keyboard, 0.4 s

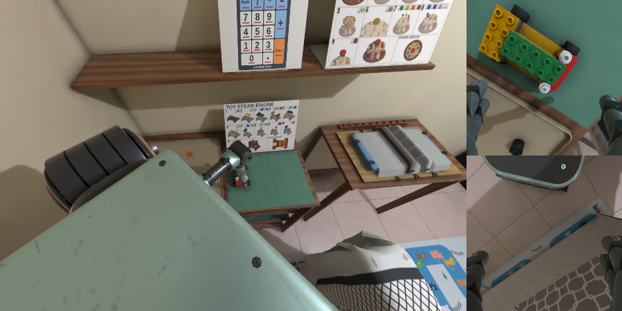R 275 997 -263, 0 100 0, 48 0 87, 126, tips 0 -75 146, 12 74 147, -12 74 147. L 17 785 403, -3 100 5, 59 6 -80, 126, tips 0 75 146, 12 -74 147, -12 -73 147. Base. Head 44 56. Camera 1685, 0 83 56, 100 0 0

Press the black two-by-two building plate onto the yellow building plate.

L> a16 w3 e1 x16 thumb 0 -13 0 index 0 12 0 middle 0 13 0
